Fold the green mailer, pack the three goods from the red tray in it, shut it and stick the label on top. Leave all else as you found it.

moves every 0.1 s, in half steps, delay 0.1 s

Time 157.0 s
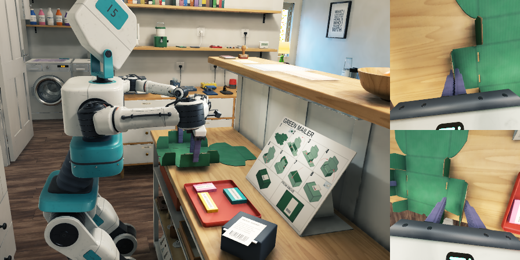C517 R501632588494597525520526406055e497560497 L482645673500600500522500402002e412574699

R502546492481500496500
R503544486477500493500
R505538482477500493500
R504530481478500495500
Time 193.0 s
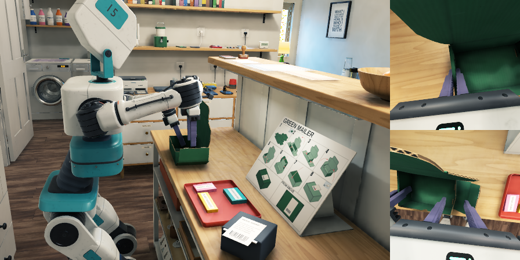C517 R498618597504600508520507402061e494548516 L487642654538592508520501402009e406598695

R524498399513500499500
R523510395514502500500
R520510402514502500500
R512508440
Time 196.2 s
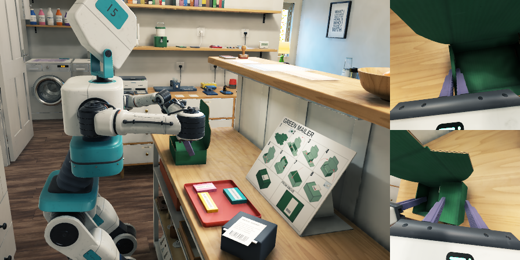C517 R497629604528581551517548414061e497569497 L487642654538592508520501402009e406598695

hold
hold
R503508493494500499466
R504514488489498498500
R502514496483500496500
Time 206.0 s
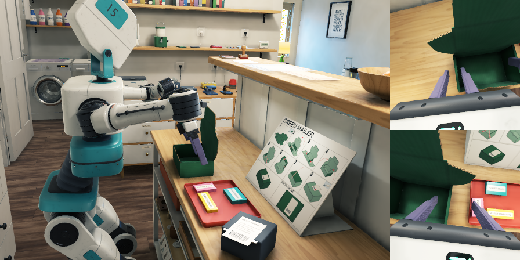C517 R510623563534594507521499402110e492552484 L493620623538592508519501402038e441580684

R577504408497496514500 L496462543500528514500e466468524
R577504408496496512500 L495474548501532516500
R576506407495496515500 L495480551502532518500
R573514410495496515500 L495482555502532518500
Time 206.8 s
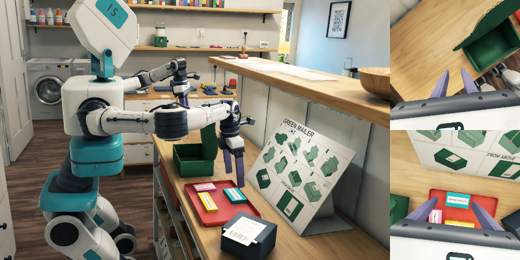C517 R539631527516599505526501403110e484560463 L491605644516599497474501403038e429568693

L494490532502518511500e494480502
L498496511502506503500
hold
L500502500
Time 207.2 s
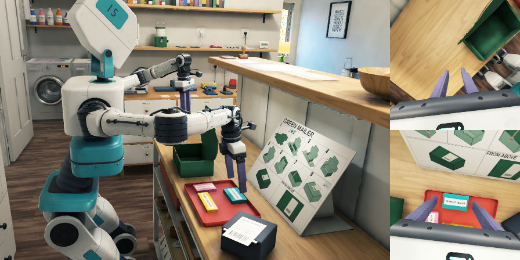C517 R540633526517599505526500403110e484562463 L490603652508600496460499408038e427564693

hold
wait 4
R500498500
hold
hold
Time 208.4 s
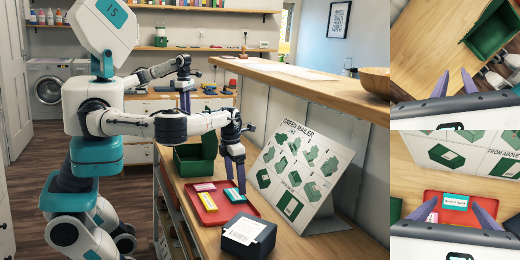C517 R540636526516599504525500403110e484562463 L490603652508600496460500408038e427564693

R497550499
R500530500
hold
R500500500
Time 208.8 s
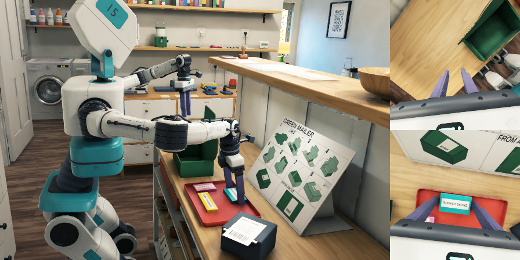C517 R540645525517599504526500403110e485566463 L490603652508600496460500408038e427564693

hold
R500500500500498500474
hold
R500500500500500500500
hold
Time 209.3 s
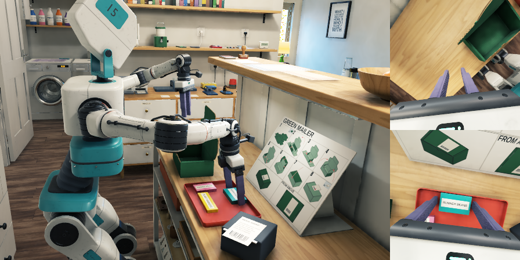C517 R540645525517599505526500404110e485566463 L490603652508600496460500408038e427564693

hold
hold
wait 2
R500486500
R498466501
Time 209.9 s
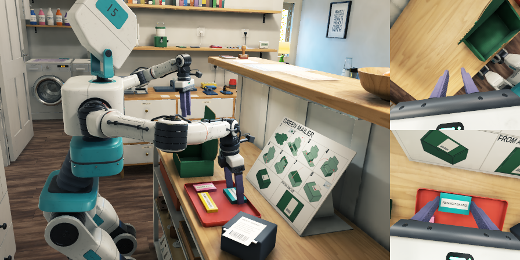C517 R540645525517599505526500403094e485566463 L490603652508600496460500408038e427564693

R495424503e493464497
R486392511
R454402532500502500500
R421432555
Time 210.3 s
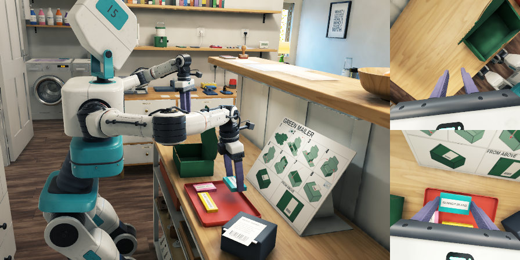C517 R538630526517598505526500403094e483560462 L490603652508600496460500408038e428565693

R404466569498502501500
R398488577499504503500
R402498589e526478552 L500500500
R413496598501502502500e532472577
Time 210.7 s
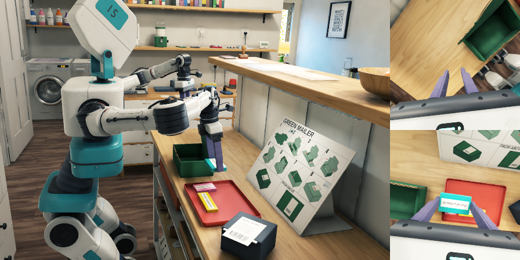C517 R519620541517598504524499403094e485555466 L490603652508600496460500408038e428565693

R433496611501502502500e535474596
R455498623501502502500e534482616
R469498629503502501500e526488626
R474496630502502499500e514492626
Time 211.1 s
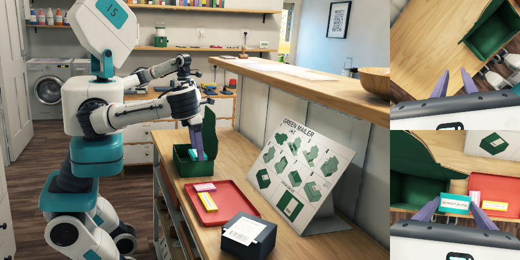C517 R504619565517599503522499402094e493549488 L490603652508600497460500408038e428564693

R477494631502502499500e502494629
R479496623503502501500e493498619
R486498575
hold
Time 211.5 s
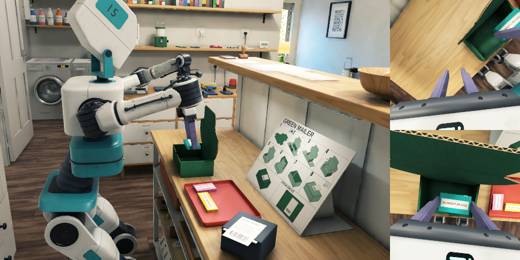C517 R499619593516599502520499402094e494548516 L490603652508600497460500408038e428564693

hold
hold
R501500502
hold
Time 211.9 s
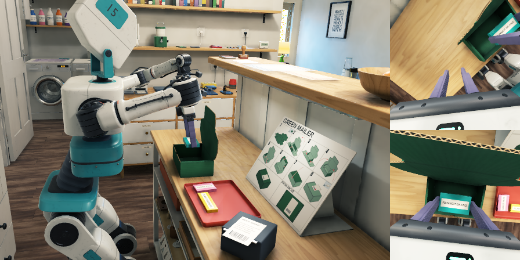C517 R498619596517599504520500402094e493548518 L490603651508600496460500408038e428564693

R502506499
R502544499
R501584497500498500500
R501602497
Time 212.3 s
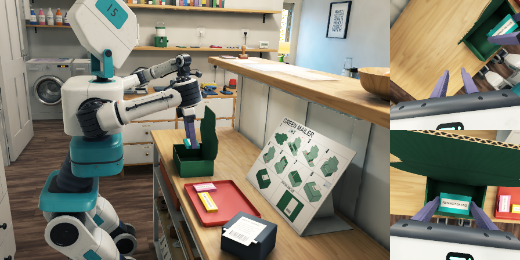C517 R498622596517599504520500402094e494550519 L490603652508600496460500408038e427564693

R502596499e507544507
R500568500
R500536500
R497516499
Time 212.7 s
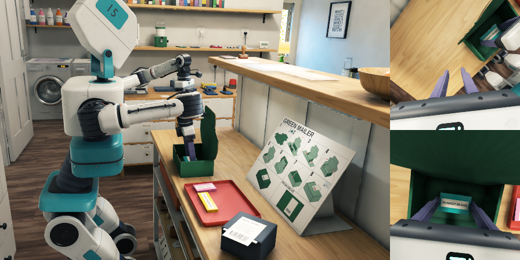C517 R499642595517599503521500402094e496560520 L490603652508600496460500408038e427565693

R500508500
R501504502
hold
hold
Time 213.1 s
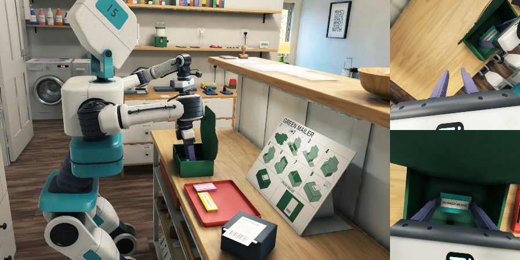C517 R498645595517599504521500402094e496561520 L490603652508600496460500408038e428565693

hold
R500500500500500500510
R500500500500500500509
hold
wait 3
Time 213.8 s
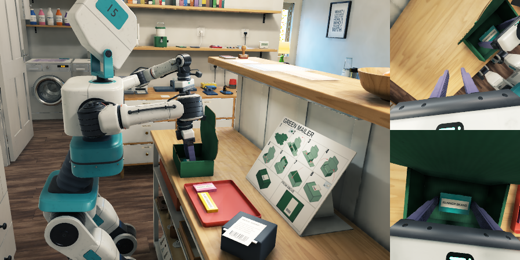C517 R498645596517599503521500402103e496561521 L490603652508600496460500408038e428565693

R499470498
R501414497
R505388478500504500500
R512404440500510500500e495442437
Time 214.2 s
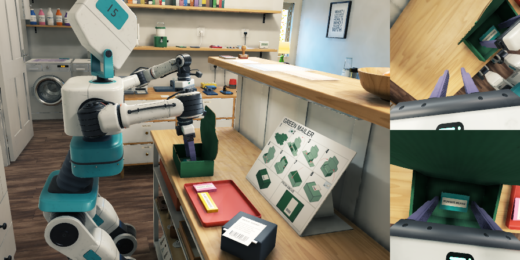C517 R499636595517599504521500402103e495557519 L490603652508600496460500408038e428565693

R519440403500516500500
R522474379498522501500
R525496368498524501500
R525504365498524501500
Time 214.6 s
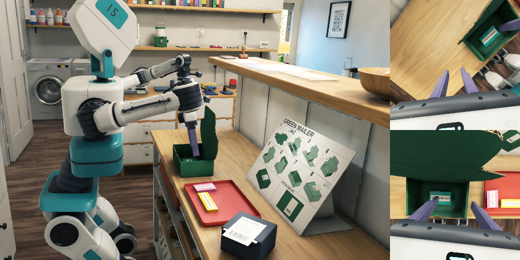C517 R502621577517598502510501400103e494549500 L490603652508600496460500408038e427564693

R523504383498532501500e475502402
R519504414498544501500
R516502443498554501500
R515502460498558501500
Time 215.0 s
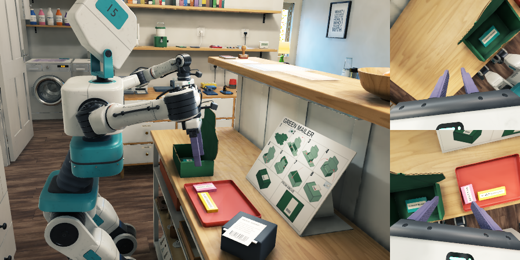C517 R507622552517598498485501401103e490550478 L490603651508600496460500408038e427565693

R514502470498560501500
R514502474498560501500
R514502477498558501500e500492507
R511504481499558498500
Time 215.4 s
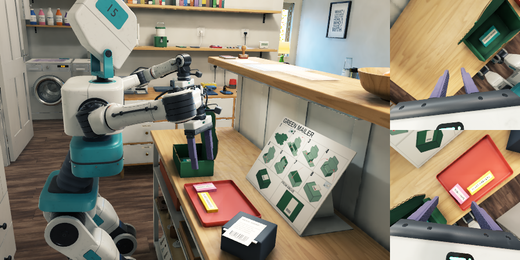C517 R510622545514599491443500418103e489550477 L490603652508600496460500408038e427565693

R509504487499560498500
R507506488500560500500
R508526490500550500500
R508560490500532500500
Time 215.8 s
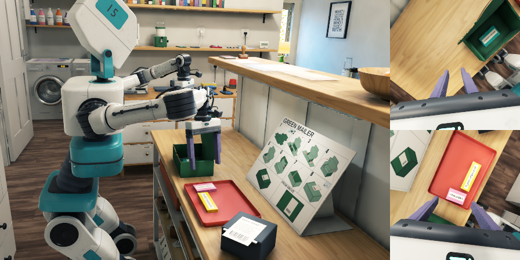C517 R512623541508598485412500452103e490549479 L490603652508600496460500408038e428565693

R506564491500518500500e506522498
R504532495
hold
hold
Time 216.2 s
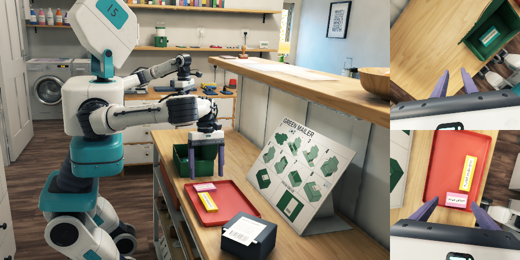C517 R513633539505598483405500468103e491553479 L490603652508600496460500408038e428564693

R500500500
hold
hold
R500500500500500500488
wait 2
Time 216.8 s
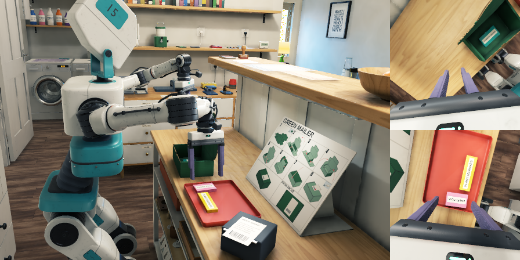C517 R513633539506598484405500467103e491553479 L490603652508600496460500408038e427564693

hold
hold
hold
R497512499
R493532497
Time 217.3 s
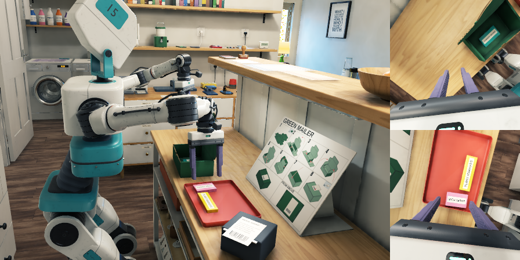C517 R513633539506598484405500467091e491553479 L490603652508600496460500408038e427564693

R492548498
R496552500
R498540501
R500518500
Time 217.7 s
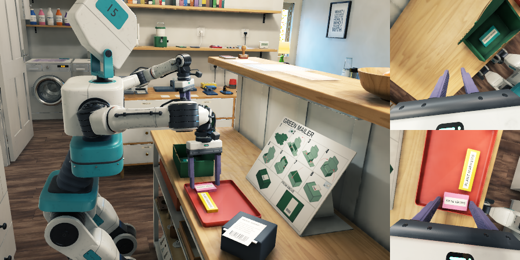C517 R512644539505598483405500467091e492558479 L490603652508600496460500408038e427564693

hold
R500500500
hold
R500500500500500500473
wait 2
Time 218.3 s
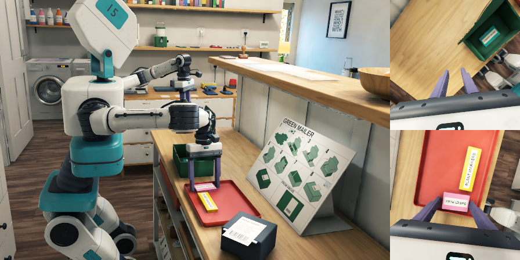C517 R512645539505598483405500468091e492559479 L490603652508600496460500408038e427564693

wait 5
R500500500500500500512
hold
hold
hold
hold
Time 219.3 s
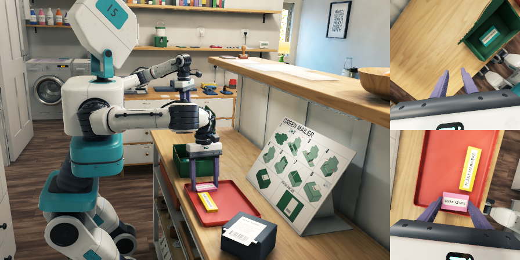C517 R512645539505598483405500467079e492559479 L490603652508600496460500408038e427564693

hold
R500476500
R502434499
R500428500e490460495
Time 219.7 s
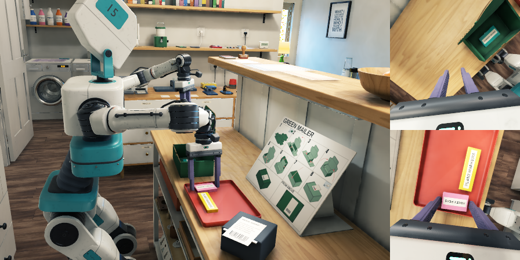C517 R512643539505598483405500467091e492558479 L490603652508600496460500408038e427564693

R500462500e494476499
R500492500
hold
hold
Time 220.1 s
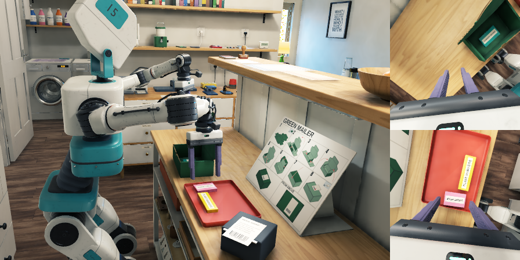C517 R512633539506599484405500467091e491553478 L490603652508600496460500408038e427564693

hold
R501522497500500500505
R504546495
R502554496
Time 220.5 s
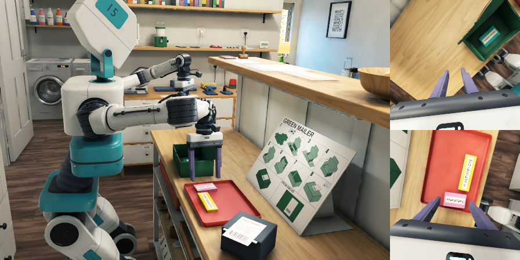C517 R512637539505598483405500467091e491554478 L490603652508600496460500408038e427564693

R502548499
R500528500
hold
R500500500
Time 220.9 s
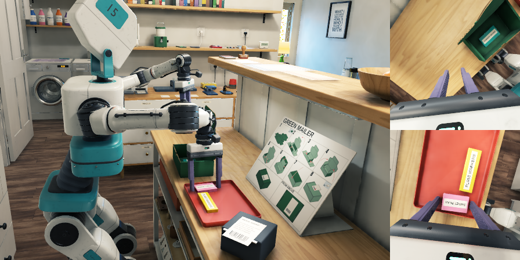C517 R513645538505598483405500467096e492559479 L490603652508600496460500408038e427564693

hold
hold
hold
R500500500500500500472
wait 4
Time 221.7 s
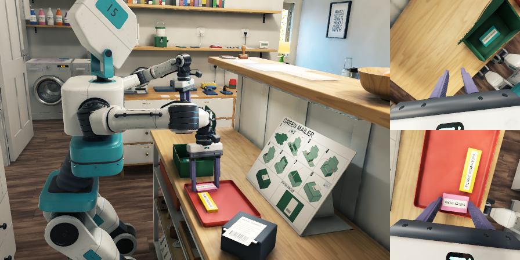C517 R513645538505598484405500468079e492559479 L490603652508600496460500408038e427564693

hold
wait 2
R500486500
R500466500
R500426500
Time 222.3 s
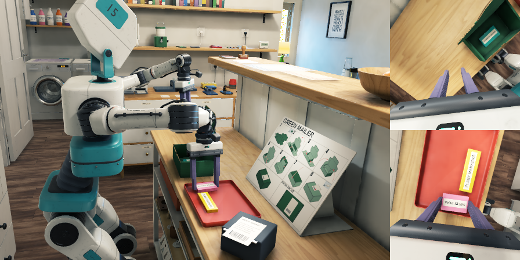C517 R513643538506598484405500467079e492558479 L490603652508600496460500408038e427564693

R498398501500498500500e486450493
R498410504500484500500e486454497
R495440508498468501500
R496468509498454501500
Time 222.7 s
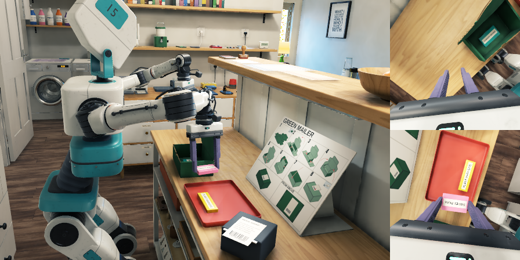C517 R512624539507599485409500459079e489550477 L490603652508600496460500408038e427565693

R496486512500446500500
R494494513500442500500
R493494514500442500500
R491496515500444500500e497498495
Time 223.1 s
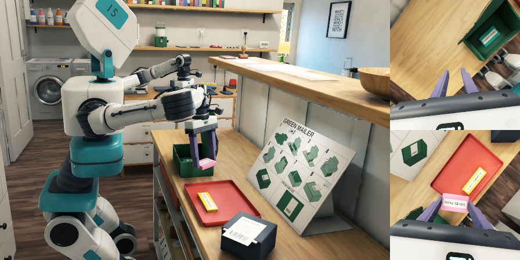C517 R511621542513598488433500426079e488549476 L490603652508600496460500408038e428565693

R490498518500444500500e498498497
R490498521500442500500e500502500
R489498524500442500500e501504497
R489498524500444500500e501504502
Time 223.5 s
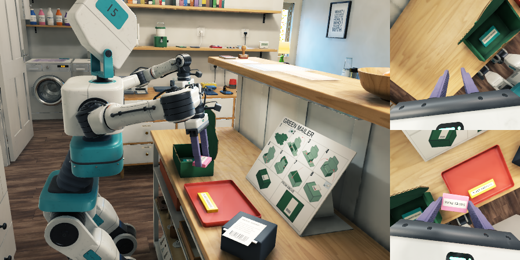C517 R509620546517598495472500404079e488549475 L490603652508600496460500408038e427564693

R490500525500444500500e501504502
R490500533500446500500
R487498544500454500500
R485496576500474500500
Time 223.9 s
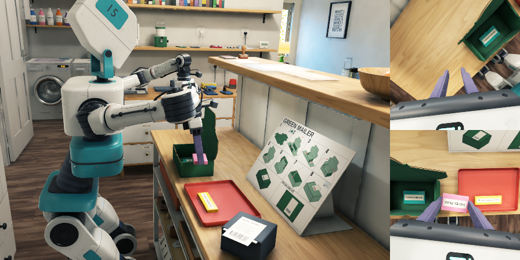C517 R507620553518598502513500401079e489550476 L490603652508600496460500408038e427565693

R480496610
R477496624500498500500e523484621
R474496623e511486621
R476496622e501494620
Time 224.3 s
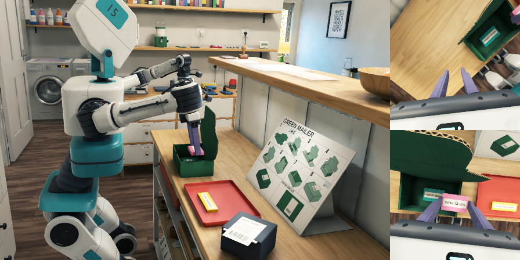C517 R502619576517599503521499402079e494548496 L490603652508600497460500408038e428564693

R479496616e493500611
R487496572e493500566 L500500500
R495498522
R502500499
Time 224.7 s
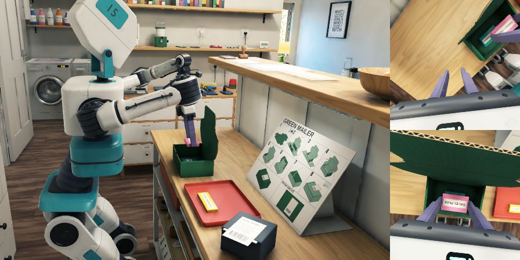C517 R498618596517598503521499402079e493547519 L490603652508600496460500408038e428564693

hold
R500500500
hold
R500506500
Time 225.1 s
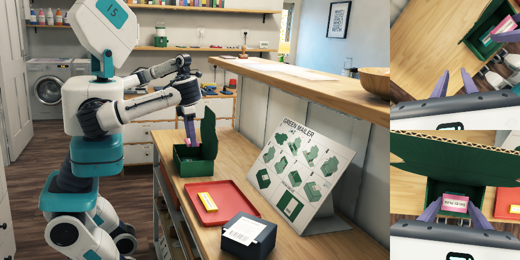C517 R498619596517598504521500402079e493547518 L490603652508600496460500408038e427564693

R500536500
R500568500
R500584500
R500580500e507536507
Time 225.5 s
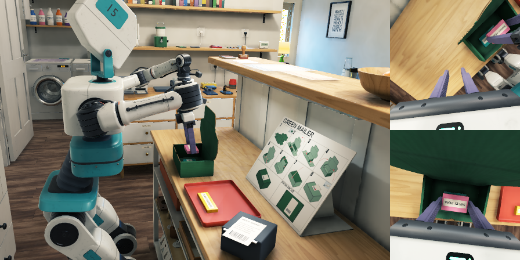C517 R498629595517598503521500402079e494551519 L490603652508600496460500408038e427564693

R500558500e503522505
R500534500
R500518500
R500510500
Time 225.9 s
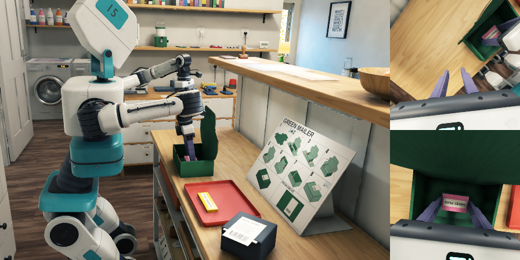C517 R498640595517598504521500402079e495557520 L490603652508600496460500408038e427565693

hold
hold
R500500500500500500510
R500500500500500500509
hold
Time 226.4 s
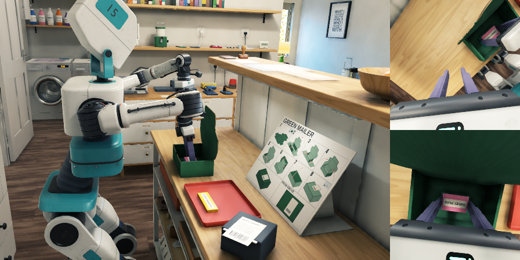C517 R498641595517598504521500402079e495558520 L490603652508600496460500408038e428565693

hold
R500490500
R501444494
R504402483500498500500
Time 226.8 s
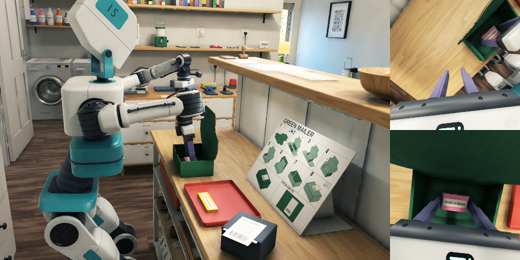C517 R498639595517598504521500402088e495558520 L490603652508600496460500408038e428565693

R509410447498490501500
R517442408497482502500e500470403
R523474383497476502500e496488379
R524494373497474502500e490506369
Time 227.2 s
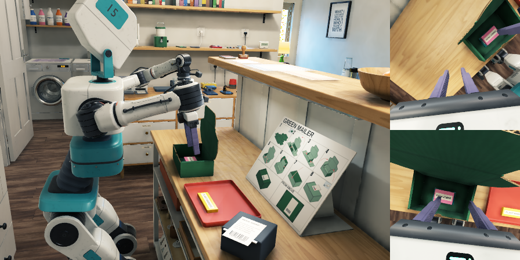C517 R501622581517599505530500405088e495549507 L490603652508600496460500408038e427565693

R524502371495474503500e479514371
R524504373495472503500e469516380
R521504392495462503500
R517504411492454503500
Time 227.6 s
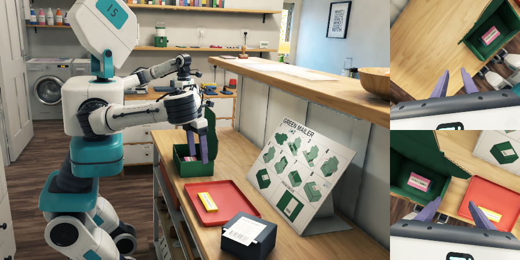C517 R506622554514599506550498414088e490552478 L490603652508600496460500408038e427565693

R515504426490448504500
R514504436490444504500
R513502442493442504500
R511502443493442504500
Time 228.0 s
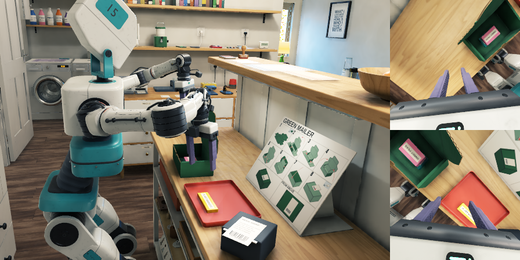C517 R509622538509599506581496441088e483556463 L490603652508600496460500408038e427565693

R512502445492442503500e478504469
R513502446492442503500
R512500452492444503500
R509502459493444504500
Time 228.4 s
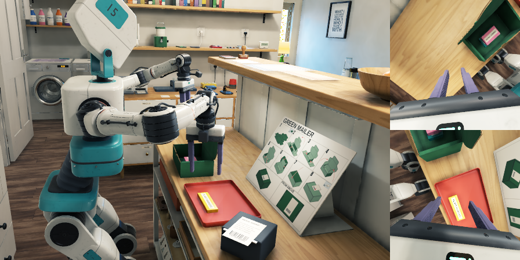C517 R512623526504600504598497482088e478558456 L490603652508600496460500408038e427564693

R507502467493442504500
R506510472494446502500
R508544464496466500500
R510572456498486501500
